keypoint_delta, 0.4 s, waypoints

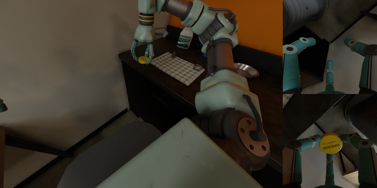R 12 261 458, -5 100 -4, -43 -6 -90, 48, tips 0 -31 146, 29 17 146, -28 16 146. L -370 213 82, 12 99 8, -90 14 -41, 73, tips 0 45 147, 38 -23 147, -38 -22 147. Base. Head -34 50. Camera 519, 0 77 64, 100 0 0

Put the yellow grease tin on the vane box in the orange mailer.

R486462401494500470483496513t500511496i486492495m514492495 L500500500496501498504499502t500500500i500501500m500500500 B500500500
